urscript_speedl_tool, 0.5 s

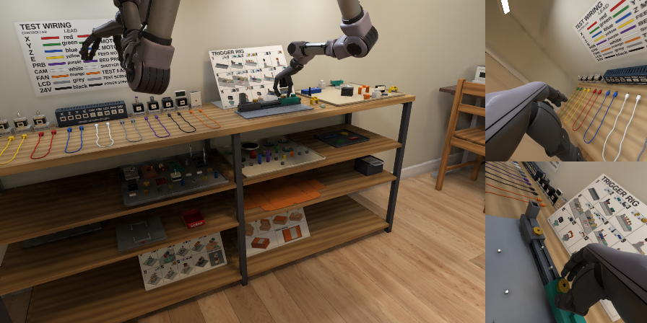R 179 322 1542, 1 100 1, -83 1 56, 32, tips 15 23 124, 23 70 125, 5 70 125, -11 40 65, -27 37 59. L -462 96 1127, -25 97 -4, 97 25 -7, 96, tips 15 12 123, 26 -105 124, 5 -106 125, -16 -106 122, -40 -102 103. Base. Camera 1236, -2 39 92, 100 5 0

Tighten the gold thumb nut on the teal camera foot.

speedl(in_tool([-0.001, 0.000, 0.006, -0.01, 0.00, -1.01]), a=5) # right
rq_move(169) # right
set_thumb([0.000, 0.000, 0.000]) # right
set_index([0.000, 0.000, 0.000]) # right
set_middle([0.000, 0.000, 0.000]) # right
set_ring([0.000, 0.000, 0.000]) # right
set_little([0.000, 0.000, 0.000]) # right
speedl(in_tool([0.000, 0.000, 0.000, 0.00, 0.00, 0.00]), a=5) # left
rq_move(0) # left
set_thumb([0.000, 0.000, 0.000]) # left
set_index([0.000, 0.000, 0.000]) # left
set_middle([0.000, 0.000, 0.000]) # left
set_ring([0.000, 0.000, 0.000]) # left
set_little([0.000, 0.000, 0.000]) # left
set_base([0.000, 0.000, 0.000])
